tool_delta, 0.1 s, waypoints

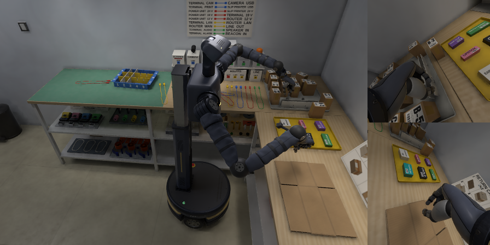R 585 936 926, 5 100 2, 76 -6 64, 4, tips 16 33 125, 16 60 126, 6 44 74, -10 40 66, -21 39 60. L 725 948 1503, -4 99 -10, -99 -2 12, 3, tips 15 -33 125, 16 -60 125, 7 -43 74, -10 -41 66, -21 -39 60. Base. Camera 1091, -2 62 78, 100 3 0

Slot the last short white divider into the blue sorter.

R500500500499499500499t500500500i501501500m500500500r500501499l500500500 L497493500501501489501t500500500i500501500m500500499r500500500l500500500 B500500500
